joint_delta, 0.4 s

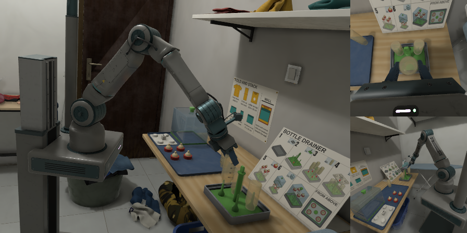R joints 12 30 -16 102 -120 -41 -93, 643 -143 216, 52 27 -81, 43 -90 -2, 46. Torso joints 512. Base. Camera 421 -1071 625, 0 96 -29, 99 4 12

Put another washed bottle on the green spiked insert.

R511581497383490467530491 B500500500
